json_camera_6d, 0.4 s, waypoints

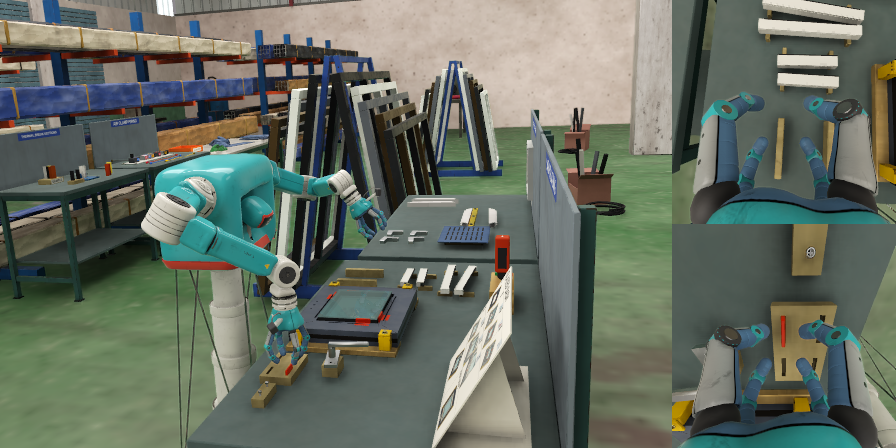R -115 320 1557, 5 97 22, -49 -17 85, 46, tips 0 -30 123, 30 0 123, 0 30 123, -30 0 123. L 145 22 2270, 61 79 5, 40 -25 -88, 60, tips 0 37 123, 37 0 123, 0 -36 123, -37 0 123. Base. Camera 712, -5 -97 -22
{"right": {"position": [-0.115, 0.320, 1.557], "rotation": [-0.868, 0.154, -0.471, -0.493, -0.169, 0.854], "gripper": 0.046, "thumb": [0.000, -0.030, 0.123], "index": [0.030, 0.000, 0.123], "middle": [0.000, 0.030, 0.123], "ring": [-0.030, 0.000, 0.123]}, "left": {"position": [0.145, 0.022, 2.270], "rotation": [0.685, -0.558, 0.468, 0.397, -0.253, -0.882], "gripper": 0.060, "thumb": [0.000, 0.037, 0.123], "index": [0.037, 0.000, 0.123], "middle": [0.000, -0.036, 0.123], "ring": [-0.037, 0.000, 0.123]}, "base": [0.000, 0.000, 0.000]}

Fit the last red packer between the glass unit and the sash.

{"right": {"position": [-0.115, 0.324, 1.559], "rotation": [-0.868, 0.154, -0.471, -0.493, -0.166, 0.854], "gripper": 0.043, "thumb": [0.000, -0.026, 0.123], "index": [0.028, 0.000, 0.123], "middle": [0.000, 0.027, 0.123], "ring": [-0.027, 0.000, 0.123]}, "left": {"position": [0.146, 0.022, 2.270], "rotation": [0.685, -0.558, 0.468, 0.397, -0.252, -0.882], "gripper": 0.060, "thumb": [0.000, 0.037, 0.123], "index": [0.037, 0.000, 0.123], "middle": [0.000, -0.037, 0.123], "ring": [-0.037, 0.000, 0.123]}, "base": [0.000, 0.000, 0.000]}
